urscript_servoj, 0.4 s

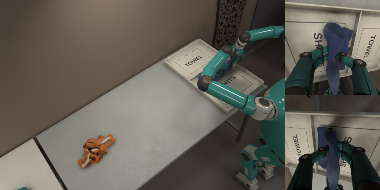R joints 117 52 -70 99 88 -92 -116, 542 -70 943, 20 1 -98, -97 -15 -20, 5, tips 0 -12 143, 12 12 145, -12 10 144. L joints 118 60 -74 107 -89 88 74, 523 104 940, 20 -1 -98, 98 1 20, 5, tips 0 11 143, 12 -11 144, -12 -10 144. Torso joints 385. Base. Camera -345 1217 2367, 55 -32 -77, -57 -82 -7
servoj([2.0352, 0.9058, -1.2176, 1.7299, 1.5424, -1.6058, -2.0182]) # right
rq_move(244) # right
set_thumb([0.000, -0.012, 0.143]) # right
set_index([0.012, 0.012, 0.145]) # right
set_middle([-0.012, 0.010, 0.144]) # right
servoj([2.0677, 1.0428, -1.2945, 1.8628, -1.5478, 1.5311, 1.2949]) # left
rq_move(246) # left
set_thumb([0.000, 0.011, 0.143]) # left
set_index([0.012, -0.011, 0.144]) # left
set_middle([-0.012, -0.010, 0.144]) # left
set_torso([0.385])
set_base([0.000, 0.000, 0.0000])

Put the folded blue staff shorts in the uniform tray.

servoj([2.0081, 0.9473, -1.2585, 1.9111, 1.4993, -1.5551, -1.8807]) # right
rq_move(255) # right
set_thumb([0.000, 0.009, 0.132]) # right
set_index([0.012, -0.006, 0.137]) # right
set_middle([-0.012, -0.006, 0.138]) # right
servoj([2.0365, 1.0718, -1.3191, 2.0324, -1.6055, 1.4941, 1.4309]) # left
rq_move(255) # left
set_thumb([0.000, -0.009, 0.132]) # left
set_index([0.012, 0.005, 0.137]) # left
set_middle([-0.012, 0.006, 0.137]) # left
set_torso([0.383])
